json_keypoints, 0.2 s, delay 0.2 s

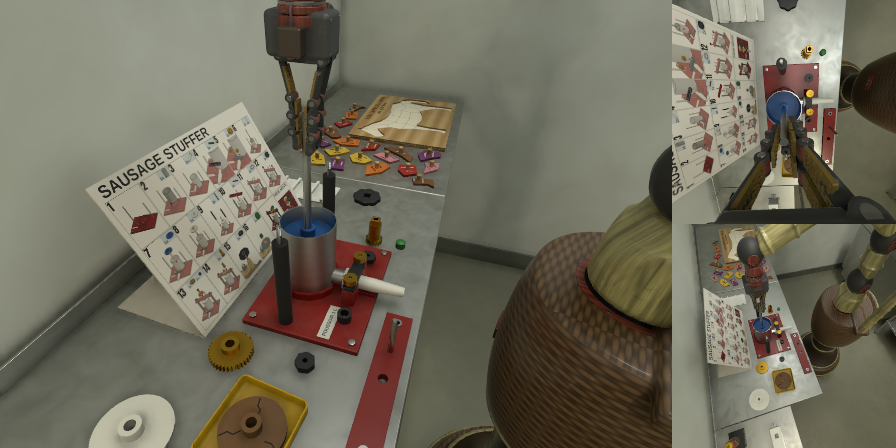R 547 162 311, 0 0 -100, -96 -27 0, 12. Camera 185 618 560, 45 -68 -58, -83 -56 2
{"arm": {"points": [546.8, 162.2, 430.9, 562.2, 166.7, 310.9, 531.0, 157.8, 310.9]}}

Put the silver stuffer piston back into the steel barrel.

{"arm": {"points": [546.6, 162.0, 364.0, 558.6, 165.7, 243.9, 533.0, 158.4, 244.1]}}
